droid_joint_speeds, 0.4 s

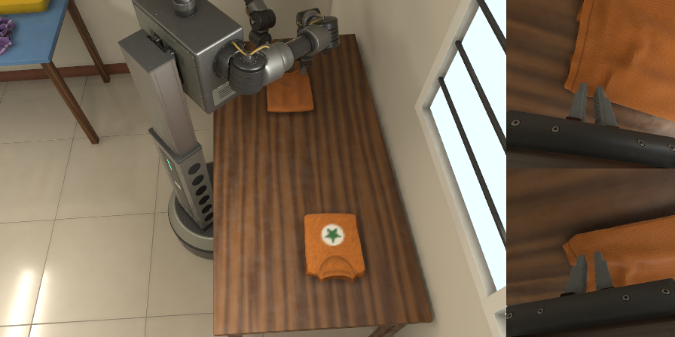R joints 79 -1 -115 64 -60 2 14, 554 -36 66, 1 5 -100, -60 -80 -4, 13. L joints 80 8 -121 104 -55 -28 -35, 443 55 67, 20 -10 -97, -60 -80 -4, 13. Torso joints 835. Base. Camera -463 -977 1427, 32 43 -85, 76 -65 -4

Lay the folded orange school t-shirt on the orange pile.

[0.08, 0.14, 0.07, 0.30, -0.10, -0.06, 0.12, 0.88, 0.06, -0.07, 0.08, 0.12, -0.14, 0.05, 0.21, 0.88, 0.000, 0.000, 0.000, 0.000]
